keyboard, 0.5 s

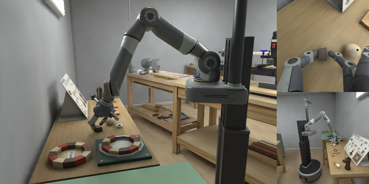R -239 442 1137, -38 84 40, 62 -9 78, 34, tips 0 -30 176, 30 124 157, 0 27 179, -30 124 157. Base. Camera 1366, 0 22 98, 100 2 0

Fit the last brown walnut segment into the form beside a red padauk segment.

> d1 f9 x22 thumb 0 2 -1 index 0 -3 3 middle 0 -4 -2 ring 0 -4 3
